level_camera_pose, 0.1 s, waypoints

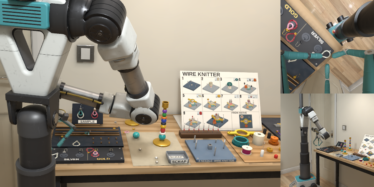R -295 685 1187, 4 100 -3, -91 3 -41, 33, tips 0 -23 167, 20 11 167, -20 12 167. Base. Camera 720, 2 33 94, 100 -7 0
R426671547504600497409503459033t500500500i500500500m500500500 B500500500

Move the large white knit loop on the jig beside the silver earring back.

R426677548504600500400504493033
